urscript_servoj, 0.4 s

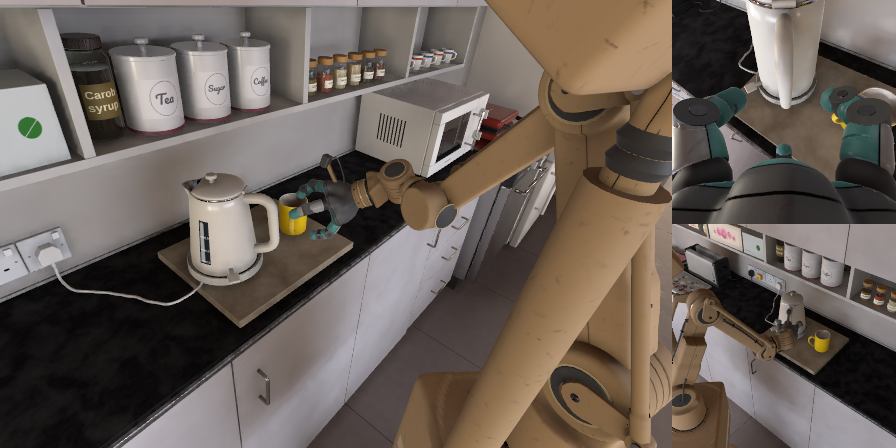R joints -24 27 144 58 62 49, 484 375 197, 14 87 -46, 79 -38 -48, 89, tips 0 -53 120, 45 26 119, -53 30 120. Torso joints 110. Camera -219 412 651, 82 -13 -56, -9 -99 8
servoj([-0.4112, 0.4706, 2.5143, 1.0143, 1.0738, 0.8570])
rq_move(83)
set_thumb([0.000, -0.053, 0.120])
set_index([0.045, 0.026, 0.119])
set_middle([-0.053, 0.030, 0.120])
set_torso([0.110])

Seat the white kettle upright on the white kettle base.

rq_move(89)
set_index([0.046, 0.026, 0.119])
set_middle([-0.049, 0.028, 0.120])
